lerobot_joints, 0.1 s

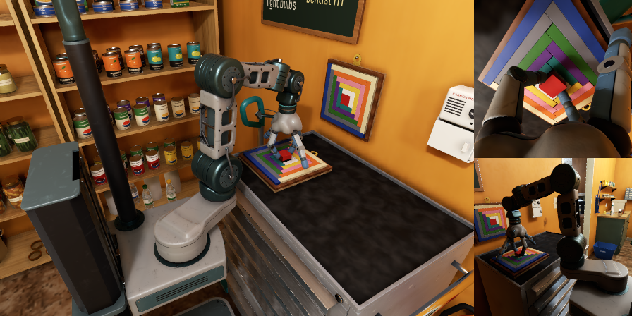R joints -28 11 -2 114 1 67 14, 501 164 1014, 0 0 -100, 100 5 0, 37, tips 0 -28 157, 119 0 143, 0 28 158, -116 0 145. Torso joints 577. Base. Camera -34 -585 1567, 35 77 -54, 90 -43 -2
{"j1.pos": -28.0, "j2.pos": 11.3, "j3.pos": -1.7, "j4.pos": 114.2, "j5.pos": 0.6, "j6.pos": 67.5, "j7.pos": 13.5, "grip.pos": 23, "thumb_x.pos": 0.0, "thumb_y.pos": -28.1, "thumb_z.pos": 157.1, "index_x.pos": 119.1, "index_y.pos": 0.0, "index_z.pos": 142.6, "middle_x.pos": 0.0, "middle_y.pos": 27.7, "middle_z.pos": 158.0, "ring_x.pos": -115.7, "ring_y.pos": 0.0, "ring_z.pos": 144.7, "t1.pos": 577.3, "forward.pos": 0.0, "left.pos": 0.0, "turn_left.pos": 0.0}

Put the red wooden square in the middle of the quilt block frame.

{"j1.pos": -28.0, "j2.pos": 11.3, "j3.pos": -1.4, "j4.pos": 114.6, "j5.pos": 0.5, "j6.pos": 66.8, "j7.pos": 13.5, "grip.pos": 14, "thumb_x.pos": 0.0, "thumb_y.pos": -25.9, "thumb_z.pos": 156.5, "index_x.pos": 120.0, "index_y.pos": 0.0, "index_z.pos": 142.1, "middle_x.pos": 0.0, "middle_y.pos": 24.3, "middle_z.pos": 156.2, "ring_x.pos": -115.8, "ring_y.pos": 0.0, "ring_z.pos": 144.7, "t1.pos": 577.2, "forward.pos": 0.0, "left.pos": 0.0, "turn_left.pos": 0.0}
